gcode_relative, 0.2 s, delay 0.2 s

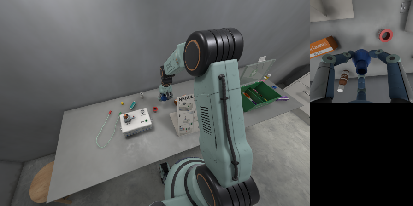R 507 28 93, 0 0 -100, 51 86 0, 41, tips 0 -28 146, 25 14 146, -25 15 146. Base. Camera 42 196 730, 56 -11 -82, -20 -98 0

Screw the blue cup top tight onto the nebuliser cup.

G91 G1 X-11.3 Y25.2 Z18.6 A0.1 B0.2 C15.6 S26.5
